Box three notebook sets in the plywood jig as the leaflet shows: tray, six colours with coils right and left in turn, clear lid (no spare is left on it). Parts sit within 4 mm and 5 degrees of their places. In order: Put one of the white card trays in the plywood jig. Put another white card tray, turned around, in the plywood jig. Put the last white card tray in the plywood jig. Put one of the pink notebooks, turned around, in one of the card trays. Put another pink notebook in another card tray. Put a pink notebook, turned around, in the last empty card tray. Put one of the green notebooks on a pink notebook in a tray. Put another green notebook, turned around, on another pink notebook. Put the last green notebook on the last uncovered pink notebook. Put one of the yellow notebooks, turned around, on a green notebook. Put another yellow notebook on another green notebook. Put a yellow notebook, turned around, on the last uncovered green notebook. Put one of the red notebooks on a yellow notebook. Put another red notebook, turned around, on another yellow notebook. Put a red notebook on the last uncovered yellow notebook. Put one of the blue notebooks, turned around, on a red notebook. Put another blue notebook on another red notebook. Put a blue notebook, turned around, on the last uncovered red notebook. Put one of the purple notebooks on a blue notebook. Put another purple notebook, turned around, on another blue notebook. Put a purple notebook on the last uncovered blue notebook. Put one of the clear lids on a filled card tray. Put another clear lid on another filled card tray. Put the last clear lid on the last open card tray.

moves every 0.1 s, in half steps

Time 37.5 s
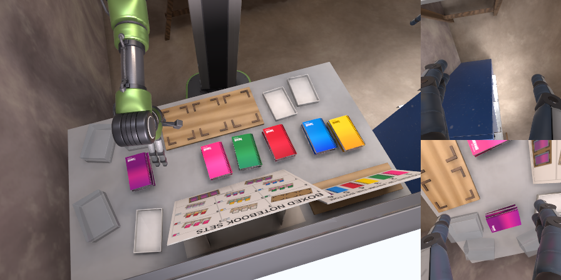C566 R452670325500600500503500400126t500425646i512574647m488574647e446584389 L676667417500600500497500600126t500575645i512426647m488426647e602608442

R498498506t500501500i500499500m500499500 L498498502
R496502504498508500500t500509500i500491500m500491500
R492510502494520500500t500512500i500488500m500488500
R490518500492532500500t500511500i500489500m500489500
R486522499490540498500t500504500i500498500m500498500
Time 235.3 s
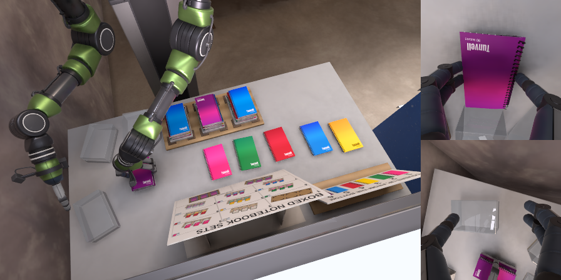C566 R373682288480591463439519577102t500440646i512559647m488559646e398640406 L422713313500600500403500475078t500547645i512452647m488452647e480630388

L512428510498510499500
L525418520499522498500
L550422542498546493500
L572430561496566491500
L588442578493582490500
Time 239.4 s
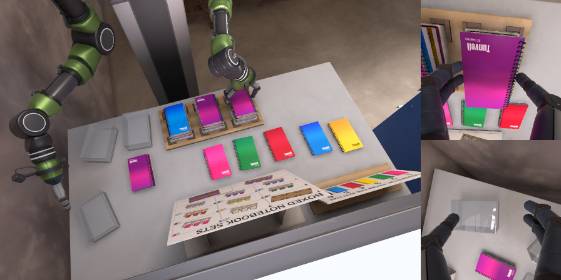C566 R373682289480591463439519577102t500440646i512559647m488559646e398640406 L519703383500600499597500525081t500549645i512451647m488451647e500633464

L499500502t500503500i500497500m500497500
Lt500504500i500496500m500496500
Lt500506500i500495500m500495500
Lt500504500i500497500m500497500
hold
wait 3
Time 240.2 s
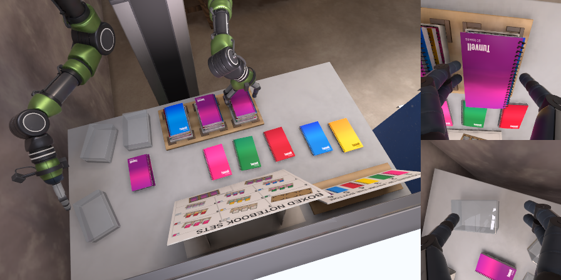C566 R373682289480591463439519577102t500440646i512559647m488559646e398640406 L519703383500600499597500525091t500555645i512446647m488446647e500632464

L500476500
L499452498498498499500
L495436482493494502500
L488436461486486504500t500503500i500497500m500497500
L478446431477474508500
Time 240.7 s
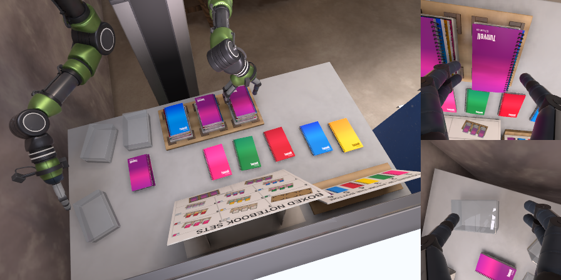C566 R373682289480591463439519577102t500440646i512559647m488559646e398640406 L518693379499600494595502530094t500556646i512445647m488445647e500633464

L468460403470464510500t500503500
L461476384464454515500
L453490376462450516500
L447500374463444520500
L440508378466440523500
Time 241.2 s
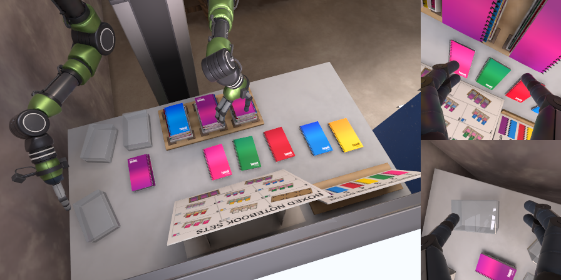C566 R373682288480591463439519577102t500440646i512559647m488559646e398640406 L509690355496595469579522557097t500558646i512444647m488444647e502637450

L432518384471434527500
L423528392476428531500
L413536400482422532500
L403542409486416535500
L397540416489410536500
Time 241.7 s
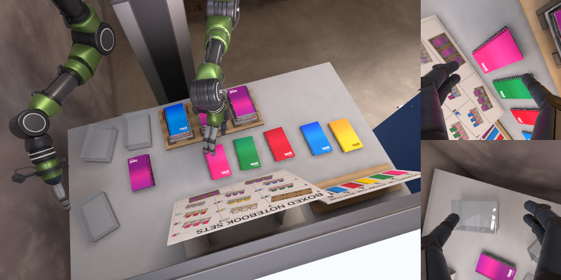C566 R373682288480591463439519577102t500440646i512559647m488559646e398640406 L493696333498588453534545582097t500558646i512444647m488444647e502641431

L391536423492406535500
L385528431496402534500
L381522438500400535500
L373514449504400535500
L369508456508400536500
